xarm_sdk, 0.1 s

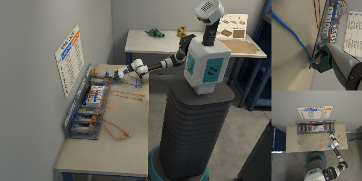R 463 -466 890, 55 -58 -60, 73 68 0, 13, tips 15 27 124, 15 66 125, 7 44 74, -10 40 66, -21 39 60. Base. Camera 607 956 1864, -17 -77 -61, -98 20 2
arm.set_servo_cartesian([462.8, -465.6, 889.8, 179.8, 53.0, 132.9])
arm.set_gripper_position(117)
arm.move_thumb(15.5, 26.9, 124.1)
arm.move_index(15.4, 66.5, 124.9)
arm.move_middle(6.5, 43.6, 74.4)
arm.move_ring(-9.7, 40.0, 66.1)
arm.move_little(-20.9, 39.3, 59.8)
base.move(0.0, 0.0, 0.0)

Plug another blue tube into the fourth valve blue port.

arm.set_servo_cartesian([467.4, -469.1, 878.1, 180.0, 52.7, 133.0])
arm.set_gripper_position(116)
arm.move_thumb(15.6, 26.8, 124.1)
arm.move_index(15.3, 66.7, 124.9)
arm.move_middle(6.5, 43.5, 74.4)
arm.move_ring(-9.8, 39.9, 65.9)
arm.move_little(-21.1, 39.3, 59.3)
base.move(0.0, 0.1, 0.0)
